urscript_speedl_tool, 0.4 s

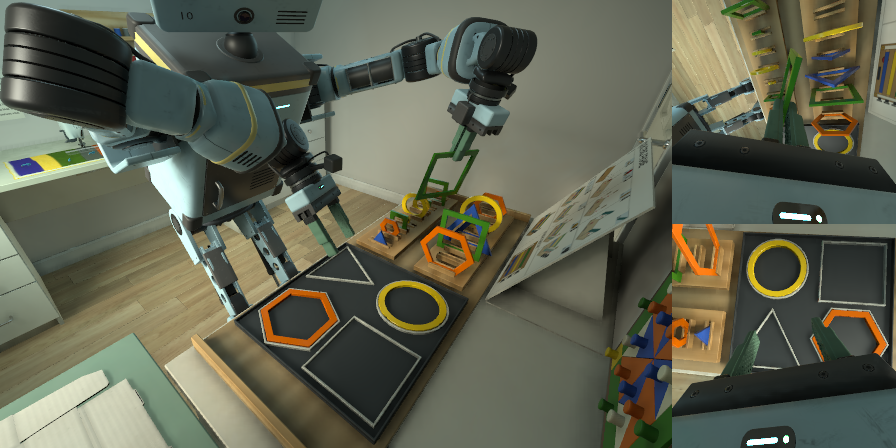R 6 336 501, 50 81 -31, -42 -9 -91, 71. L 265 221 668, -16 96 21, 37 26 -89, 5. Base. Camera 1253, 0 51 86, 100 1 0

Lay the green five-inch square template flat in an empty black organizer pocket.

speedl(in_tool([0.111, -0.176, -0.080, -0.26, 0.92, 0.35]), a=5) # right
rq_move(91) # right
speedl(in_tool([-0.230, 0.047, 0.009, 0.16, -0.17, -0.94]), a=5) # left
rq_move(255) # left
set_base([0.000, 0.000, 0.000])
